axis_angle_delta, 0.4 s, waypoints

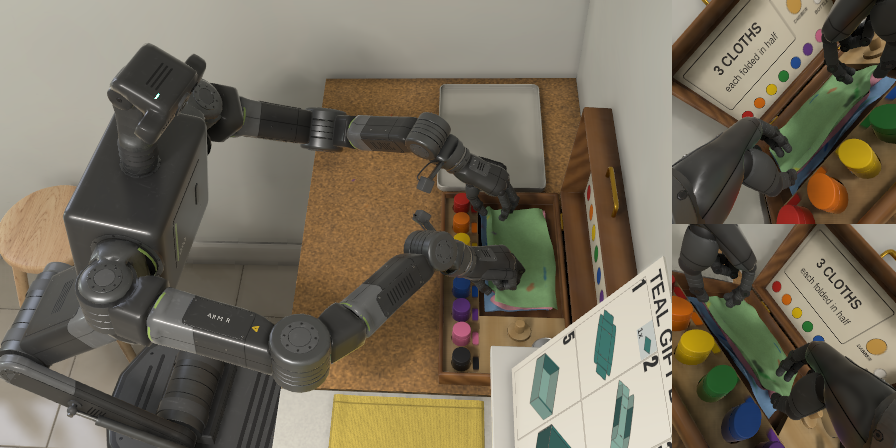R 677 54 53, 19 2 -98, 85 50 18, 25, tips 15 27 125, 24 66 126, 6 67 125, -10 40 66, -22 39 60. L 655 237 50, 19 2 -98, -97 16 -18, 25, tips 15 -27 124, 23 -66 126, 6 -67 125, -10 -41 66, -21 -39 59. Base. Camera 679 -944 1433, -19 61 -77, 98 19 -8

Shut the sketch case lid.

right position: -1.0 -1.8 5.9; rotation: -0.07 0.85 -0.52 6.9; thumb: 0.0 0.0 0.0; index: 0.0 0.0 0.0; middle: 0.0 0.0 0.0; little: 0.0 0.0 0.0
left position: -0.1 0.0 6.2; rotation: -0.13 0.99 0.02 5.0; gripper: 2.5; thumb: 0.0 0.0 0.1; index: 0.0 0.1 0.0; middle: 0.0 0.1 0.0; ring: 0.0 0.0 0.0; little: 0.0 0.0 0.0
base: 0.0 0.0 0.0
